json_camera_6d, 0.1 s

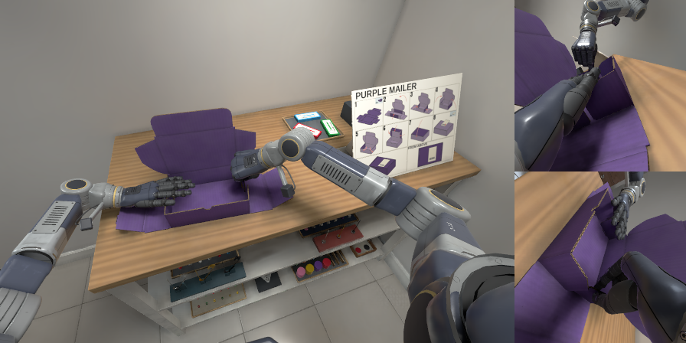R -41 22 694, -11 30 95, -99 8 -14, 0, tips 13 40 124, 17 56 126, 6 45 63, -10 43 56, -22 42 51. L -259 119 677, 57 56 60, -78 59 20, 28, tips 55 -104 74, 26 -141 100, 4 -153 102, -18 -145 98, -39 -125 82. Base. Head -13 46. Camera 571, 0 -69 -72
{"right": {"position": [-0.041, 0.022, 0.694], "rotation": [0.119, 0.950, -0.289, -0.987, 0.082, -0.136], "gripper": 0.000, "thumb": [0.013, 0.040, 0.124], "index": [0.017, 0.056, 0.126], "middle": [0.006, 0.045, 0.063], "ring": [-0.010, 0.043, 0.056], "little": [-0.022, 0.042, 0.051]}, "left": {"position": [-0.259, 0.119, 0.677], "rotation": [0.242, 0.580, -0.778, -0.784, 0.590, 0.196], "gripper": 0.028, "thumb": [0.055, -0.104, 0.074], "index": [0.026, -0.141, 0.100], "middle": [0.004, -0.153, 0.102], "ring": [-0.018, -0.145, 0.098], "little": [-0.039, -0.125, 0.082]}, "base": [0.000, 0.000, 0.000], "head": [-0.224, 0.805]}

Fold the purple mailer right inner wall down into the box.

{"right": {"position": [-0.034, 0.011, 0.674], "rotation": [0.111, 0.924, -0.367, -0.990, 0.072, -0.118], "gripper": 0.009, "thumb": [0.014, 0.026, 0.124], "index": [0.016, 0.069, 0.125], "middle": [0.006, 0.044, 0.068], "ring": [-0.010, 0.041, 0.060], "little": [-0.021, 0.040, 0.053]}, "left": {"position": [-0.259, 0.130, 0.684], "rotation": [0.245, 0.556, -0.795, -0.790, 0.589, 0.169], "gripper": 0.031, "thumb": [0.058, -0.101, 0.077], "index": [0.026, -0.144, 0.096], "middle": [0.004, -0.153, 0.102], "ring": [-0.018, -0.145, 0.098], "little": [-0.040, -0.122, 0.085]}, "base": [0.000, 0.000, -0.001], "head": [-0.223, 0.805]}
